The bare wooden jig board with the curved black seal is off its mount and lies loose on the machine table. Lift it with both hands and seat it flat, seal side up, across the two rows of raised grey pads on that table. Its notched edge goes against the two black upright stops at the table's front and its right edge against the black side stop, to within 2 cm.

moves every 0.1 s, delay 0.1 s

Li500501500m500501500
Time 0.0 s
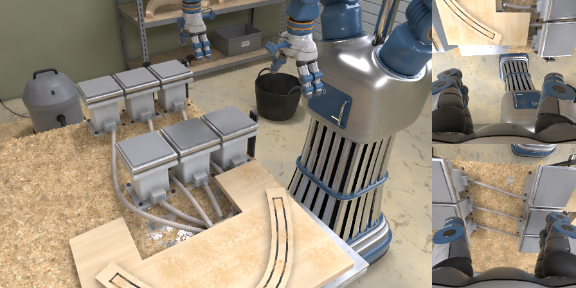C537 R478620544500600500553500415115t500428616i515570617m485570617e541530571 L545604459500600500447500585115t500572616i515429617m485429617e611516482

R499502491498505501500t500505500i500494500m500494500 L502501493498501501500t500495500i500506500m500506500
R496506476496512503500t500511500i500488500m500488500 L504504481495503502500t500488500i500512500m500512500
R493508464494517504500t500511500i500489500m500489500 L505506470492504503500t500488500i500511500m500511500
R492508457492521505500t500510499i500490499m500490499 L506507465491506504500t500490499i500511499m500511499
R491507457489523505500t500510499i500490499m500490499 L508507463490507504500t500490499i500511499m500511499
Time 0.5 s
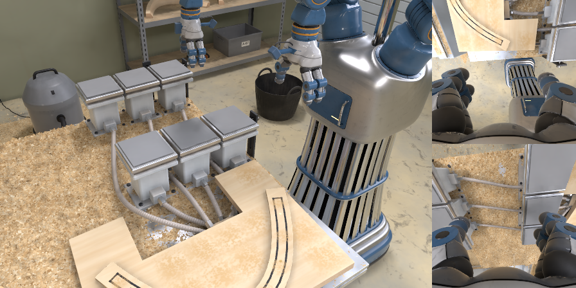C537 R476622535496600495540497408101t500437617i515560618m485560618e540532567 L546606452497600493450504586100t500563617i515440618m485440618e612516481

R490504459488523505500t500511500i500489500m500489500 L510507463489508504500t500489500i500511500m500511500
R489501462487522504500t500511500i500488500m500488500 L510506463489509504500t500488500i500512500m500512500
R487498463486521505500t500512500i500488500m500488500 L511506462489510503500t500488500i500512500m500512500
R484496466486521506500t500511500i500488500m500488500 L511506462488511503500t500488500i500512500m500512500
R481493469485520506500t500511500i500489500m500489500 L513506462488512503500t500488500i500511500m500511500
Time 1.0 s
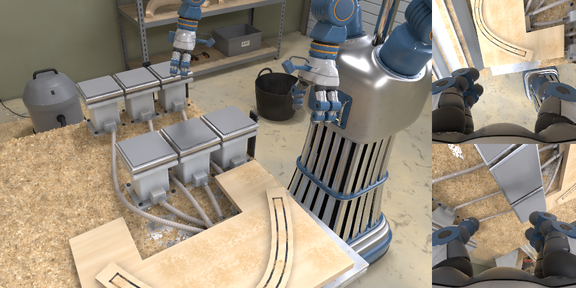C537 R469624511480595476496474403068t500454616i515544618m485544618e540536559 L552610429487596473465521591066t500546616i515457617m485457617e615516477

R479490472484519507500t500503500i500498500m500498500 L514505464488514503500t500497500i500503500m500503500
R477487474483518508500t500509498i500493498m500493498 L515506466488516503500t500491498i500508499m500508499
R476484475481516508500t500505500i500496500m500496500 L514506470488517503500t500498500i500501500m500501500
R475481476480514509500t500506499i500495499m500495499 L515507473489518502500t500493498i500505499m500505499
R474476478479512510500t500511497i500491498m500491498 L515508479490518502500t500500501i500500501m500500501
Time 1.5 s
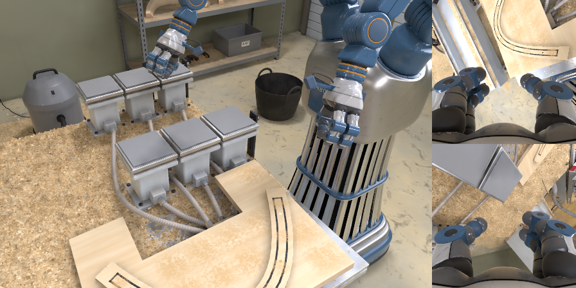C537 R457617495458580458471444423048t500464616i515535617m485535617e540539555 L560614410472587459491540591048t500536616i515465617m485465617e620517472

R476472478478509510500t500502500i500499500m500499500 L515508483491519502500i500501500m500501500
R480469479477505510500t500497501 L514509488492519502500
R484466479476501511500i500503501m500503501 L514510493493519502500t500501500
R490465480477498510500 L512511498494519502500
R497465482479494508500 L511511501495518502500
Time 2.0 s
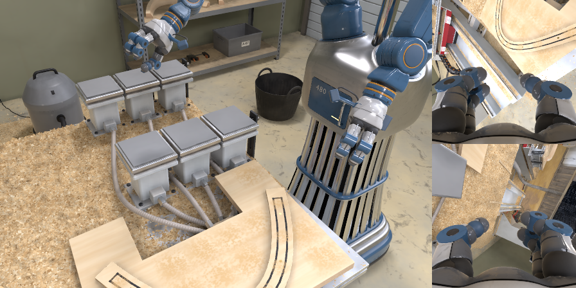C537 R447602483440548436476413457045t500465616i515533617m485533617e533544565 L567619403455579459521554582047t500536616i515466617m485466617e628519464

R504466482481490507500 L512511504496518503500
R511467483481486507500 L512511506496518504500
R520469484482482505500 L512513510495519505500
R527474488485479503500 L511514514495519507500
R534481491489476501500 L512514514495518509500
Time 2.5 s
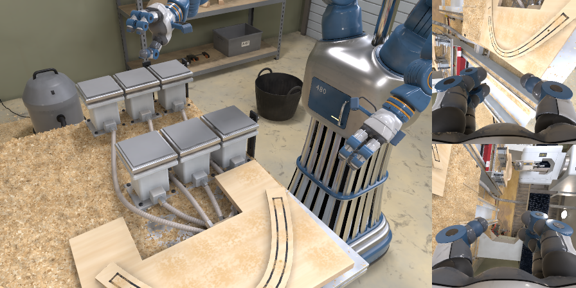C537 R453586473456518412490402485047t500464616i515533617m485533617e522564583 L573626407437572471543563565047t500536616i515466617m485466617e638523456

R540489494492474498500 L512513513494517511500
R543495498496474496500 L511512512492515512500
R544501504500474494500 L510511509490511514500
R544505510503474493500 L510510503488506515500
R543509514505475491500 L512510497485501514500
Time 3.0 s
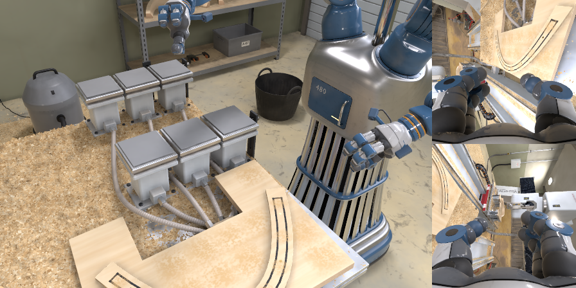C537 R471582472495511401488401490047t500464616i515533617m485533617e520575588 L579632413418555481543579544047t500536616i515466617m485466617e641531448

R542511518508476490500 L514509492484497512500
R539512522510477490500 L515508489484494510500
R535512525511479491500 L516508488484492508500e500525486
R530511525512482491500 L517508488486491505500
R523510521511486492500 L514506490489493503500
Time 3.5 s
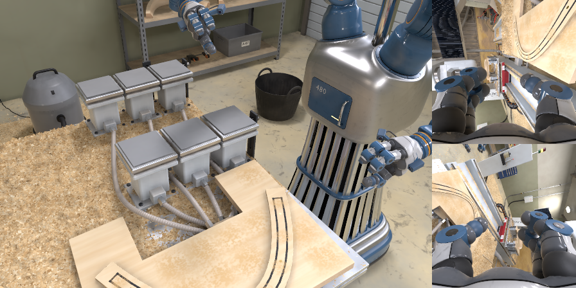C537 R493589483540523411477409466047t500464616i515533617m485533617e520573591 L587638408412527461522596518047t500536616i515466617m485466617e643545439

R513505513506492496500 L508503495494496501500
hold
hold
hold
hold
hold
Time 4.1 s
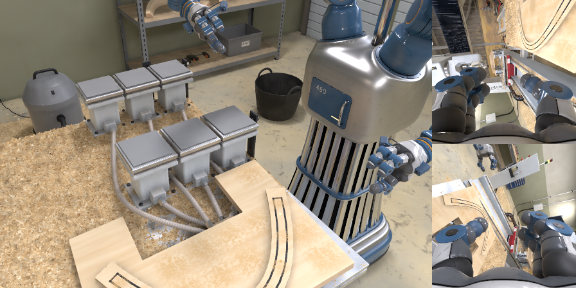C537 R497591488550527418476413457047t500464616i515533617m485533617e521571591 L590639406414523455520597511047t500536616i515466617m485466617e643550437

R502499500
hold
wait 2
R500501501 L500501500
R500506501e500506500 L500506500e499507500
R501512500e500512500 L500511500e500512500
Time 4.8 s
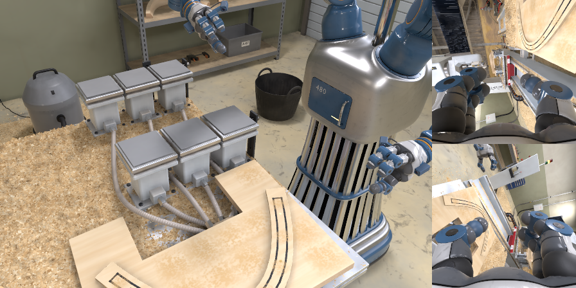C537 R498591488550527418476413457047t500464616i515533617m485533617e521571591 L590639406414523455520597511047t500536616i515466617m485466617e643550436

R501517500e500517500 L500516500e500517500
R500520500e500520500 L501520500e500521499
R500525500e500523500 L501525500e499526498
R500524500e500523500 L500524500e499525498
R500520500e500520500 L500520500e500521500
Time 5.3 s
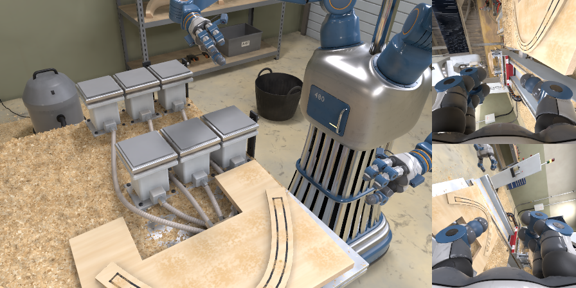C537 R498601488550527418477413457047t500464616i515533617m485533617e520580591 L590649406414523455520597511047t500536616i515466617m485466617e643560436

R500519501e500520500 L500520501e500521500
R501520501e500521500 L501521501e500522500
R501521500e500522500 L500521500e500522500
R500521500e500521500 L500521500e500521500
R500519500e500520500 L500519501e500520500
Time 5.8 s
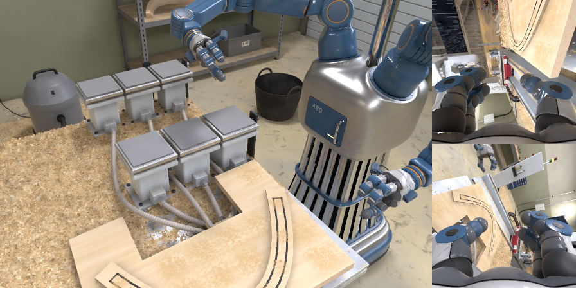C537 R498613488550527418477413457047t500464616i515533617m485533617e520592591 L590661406414523455520597511047t500536616i515466617m485466617e643572436

R500518500e500519500 L501518501e500519500
R501517500e500518500 L500517500e500518500
R501517500e500518500 L500517500e500518500
R500517501e500517500 L500517500e500517501
R500519501e500519500 L501519500e500520500
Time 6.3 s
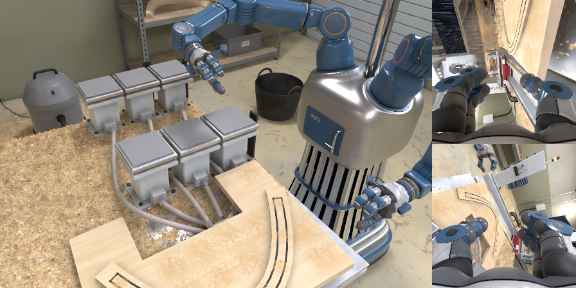C537 R498623487550527418477413457047t500464616i515533617m485533617e520602591 L590671406414523455520597511047t500536616i515466617m485466617e643582436

R500519500e500520500 L500519500e500520500
R500520500e500520500 L500519500e500520500
R501519500e500519500 L500519500e500520500
R501519500e500519500 L501519501e500520500
R500518500e500519500 L501518501e500519500
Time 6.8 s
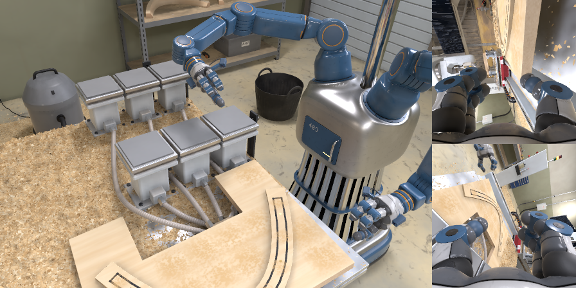C537 R498633488550527418476413457047t500464616i515533617m485533617e520613591 L590681406414523455520597511047t500536616i515466617m485466617e643593436

R500516500e500518500 L500516500e500517501
R500510500e501514500 L500511500e501512503
R501504501 L500505500
hold
hold
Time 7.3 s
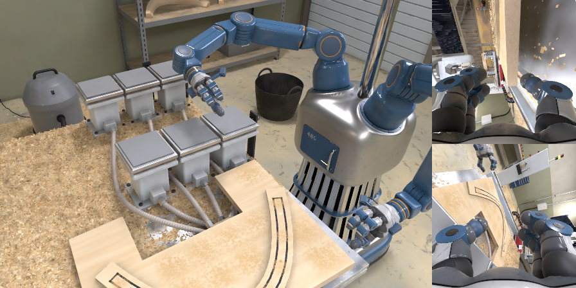C537 R498641488550527418476413457047t500464616i515533617m485533617e521621591 L590689406414523455520597512047t500536616i515466617m485466617e643600437

hold
R500501500
hold
L494505497
L485513493
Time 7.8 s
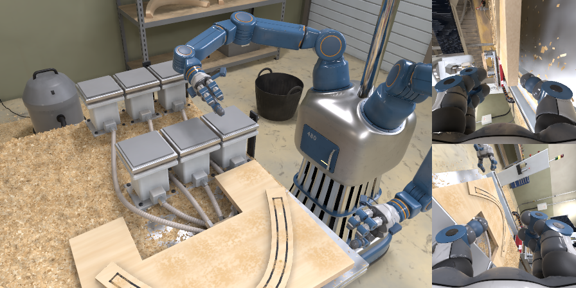C537 R498641488550527418476413457047t500464616i515533617m485533617e521621591 L590689406414523455520597511047t500536616i515466617m485466617e643600436

L479516490
L477514489t500499500i500501500m500501500
L478509490t500495500i500505500m500505500
L480507491500499500500
R500500500 L483504491t500495500i500505500m500505500
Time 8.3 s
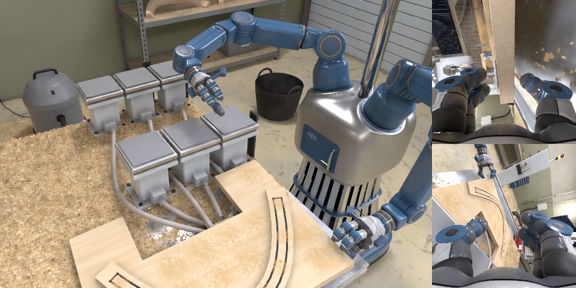C537 R498641488550527418476413457047t500464616i515533617m485533617e521621591 L581696401414523455520597511046t500535616i515467617m485467617e637607434

L486503493t500495500i500505500m500505500
L491501495t500495500i500505500m500505500
Lt500495500i500505500m500505500
Lt500495500i500505500m500505500
Lt500495500i500505500m500505500
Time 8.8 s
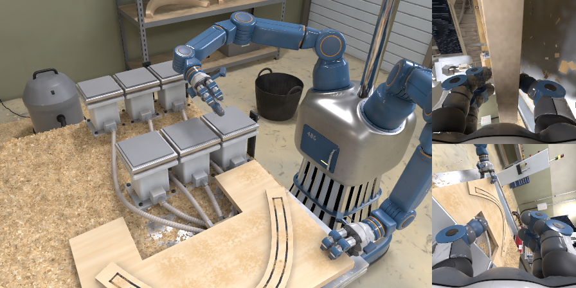C537 R498641488550527418476413457047t500464616i515533617m485533617e521621591 L573697397414523454520597511031t500527616i515474617m485474617e634610434

Lt500495500i500505500m500505500
Lt500495500i500505500m500505500
Lt500499499i500501499m500501499
Lt500493496i500506497m500506497
Lt500486492i500511494m500511494
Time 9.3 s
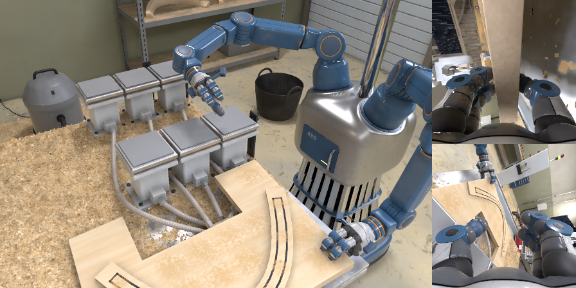C537 R498641488550527418476413457047t500464616i515533617m485533617e521621591 L573697397414523454520597511023t500523616i515478618m485478618e634610434

Lt500484490i500514492m500514492
Li500513493m500513493
Lt500485491i500514493m500514493
hold
R501500500 L502498501
R502502499 L502496500500500500500
R503503499 L501495500
R503503499 L501493500
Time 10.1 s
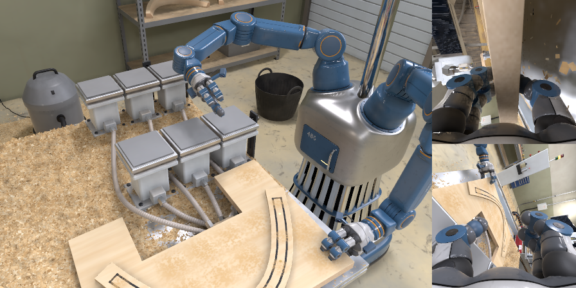C537 R498641487550527418476413457047t500464616i515533617m485533617e521621591 L573697397414523455520597511020t500522615i515479617m485479617e634610434

R502503499 L501492500
R502503499 L501491500
R503502499 L500489500
R503502499 L500486499499500500500i500510494m500511494
R503502500 L498482499
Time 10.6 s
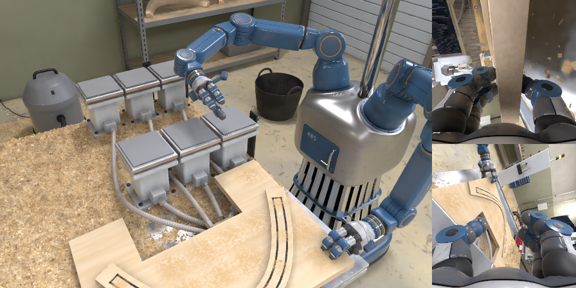C537 R499643486550527418476413457047t500464616i515533617m485533617e520622591 L573696397414524454520597512020t500524616i515482616m485482616e634608435

R503502501 L497479499500500500500t500480489i500508495
R503502501 L498474501
R502503500 L497472500
R502502500 L496470499i500507496
R502502500 L495468499500501499500
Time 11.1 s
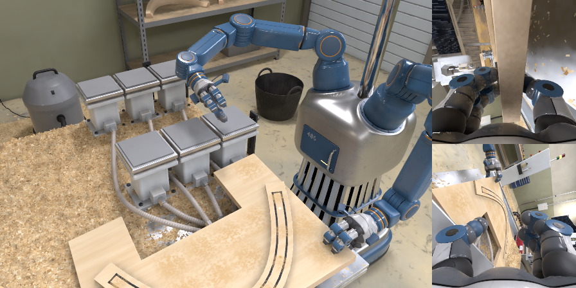C537 R500645485550527418476413457047t500464616i515533617m485533617e520623591 L572688396415525454522597513020t500527617i515485615m485484615e635600438

R503502500 L493463498501501497500
R503502500 L492460497502500496500
R502502501 L491459497503500495500
R502502500 L490459496503500495500
R502502500 L489459496502500495500
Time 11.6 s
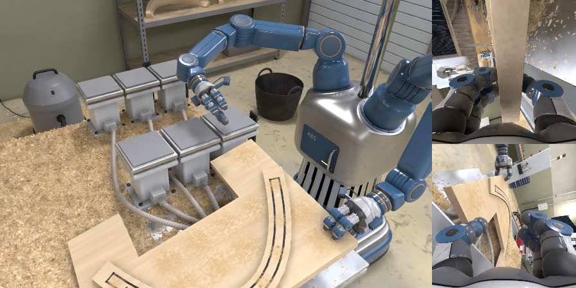C537 R501647484550527418476413457047t500464616i515533617m485533617e520623591 L569672395416533456529594517019t500527617i515485614m485485615e638585446

R503501500499499499500 L488460495502500495500
R502501501 L488463495503500495500
R502501501500500500500 L488465495502500495500
R502502500 L490468496502500496500
R502502500 L491472497502500497500
